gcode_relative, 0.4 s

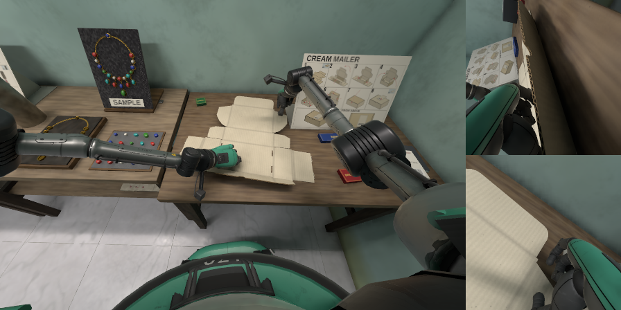R 685 -299 46, -16 5 -99, 96 -24 -17, 29, tips 16 16 107, 16 78 107, 6 44 74, -10 40 66, -21 39 60. L 463 -32 14, 63 -4 -78, 4 100 -2, 50, tips 12 -2 124, 14 -90 125, 6 -44 74, -10 -40 66, -21 -39 60. Base. Head -7 49. Camera 118 -8 526, 58 -8 -81, -12 -99 1

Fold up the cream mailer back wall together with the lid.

T1 G91 G1 X-2.0 Y-3.5 Z-24.1 A-3.9 B1.3 C0.0 S29.6
T2 G91 G1 X-0.2 Y0.5 Z4.8 A0.0 B0.0 C0.0 S34.7
T2 M100 (thumb) 3.4 -1.5 -0.7
